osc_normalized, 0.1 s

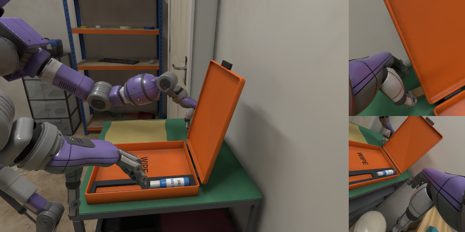R 570 -239 162, 17 4 -98, 69 71 15, 96, tips 15 -12 123, 21 106 124, 4 106 125, -13 107 122. L 725 222 61, 13 -24 -96, -98 -18 -9, 54, tips 15 -13 125, 24 -81 126, 6 -81 126, -10 -40 66. Base. Camera 725 -522 448, -12 91 -40, 99 14 2

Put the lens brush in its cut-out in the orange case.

[0.000, 0.000, 0.000, 0.000, 0.000, 0.000, -1.00, 0.000, 0.000, 0.000, 0.000, 0.000, 0.000, 0.000, 0.000, 0.000, 0.000, 0.000, 0.000, 0.003, -0.015, -0.040, 0.000, 0.000, 0.000, 0.08, 0.000, 0.000, 0.000, 0.000, 0.000, 0.000, 0.000, 0.000, 0.000, 0.000, 0.000, 0.000, 0.000, 0.000, 0.000]
